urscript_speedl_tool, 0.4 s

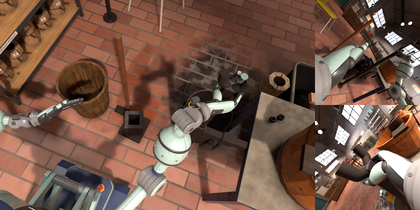R 296 666 369, 36 10 93, 93 2 -37, 31, tips 15 25 124, 21 76 125, 4 66 126, -13 74 121. L -309 919 310, 89 0 -45, -45 -3 -89, 28, tips 55 -104 75, 26 -140 101, 5 -154 102, -18 -145 97. Camera 1719, 6 92 39, 100 -7 0

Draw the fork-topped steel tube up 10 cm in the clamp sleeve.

speedl(in_tool([0.011, -0.002, 0.000, 0.00, 0.00, 0.00]), a=5) # right
rq_move(203) # right
set_thumb([0.002, 0.030, -0.007]) # right
set_index([-0.001, -0.016, -0.002]) # right
set_middle([0.002, -0.014, -0.004]) # right
set_ring([0.000, -0.004, 0.001]) # right
speedl(in_tool([0.000, 0.000, 0.000, 0.00, 0.00, 0.00]), a=5) # left
rq_move(179) # left
set_thumb([0.000, 0.000, 0.000]) # left
set_index([0.000, 0.000, 0.000]) # left
set_middle([0.000, 0.000, 0.000]) # left
set_ring([0.000, 0.000, 0.000]) # left
